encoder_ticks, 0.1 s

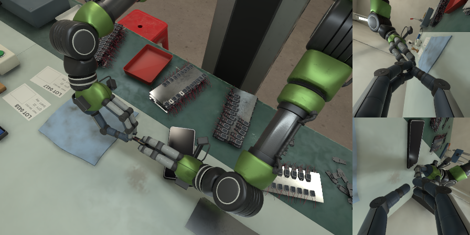R joints 1 -7 88 22 -63 -113, 445 -70 100, 4 85 -53, -44 49 75, 5, tips 0 -11 145, 12 11 147, -12 11 146. L joints -2 8 51 54 -77 -96, 440 -15 96, 9 -100 0, -31 -3 -95, 0, tips 0 6 145, 12 -6 146, -12 -1 144. Torso joints 747. Camera 637 151 621, -49 -25 -84, -56 82 9
2054,1966,3052,2296,1327,762,5,0,-11,145,12,11,147,-12,11,146,2027,2137,2629,2658,1169,952,0,0,6,145,12,-6,146,-12,-1,144,747

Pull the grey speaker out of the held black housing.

2054,1966,3052,2296,1327,763,5,0,-12,145,12,11,146,-12,10,147,2028,2137,2628,2658,1169,951,0,0,2,142,12,1,143,-12,1,143,747
